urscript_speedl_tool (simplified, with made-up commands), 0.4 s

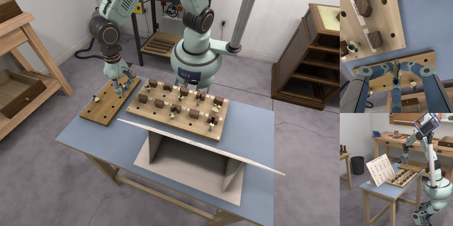R -212 509 526, -1 100 0, -91 -1 -42, 17, tips 0 -16 146, 15 9 146, -13 8 146. Base. Camera 612, -1 79 61, 100 1 0

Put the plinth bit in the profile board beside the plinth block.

speedl(in_tool([0.046, -0.259, 0.012, 0.00, 0.00, 0.00]), a=5)
rq_move(251)
set_thumb([0.000, 0.000, 0.000])
set_index([0.000, 0.000, 0.000])
set_middle([0.000, 0.000, 0.000])
set_base([0.000, 0.000, 0.000])
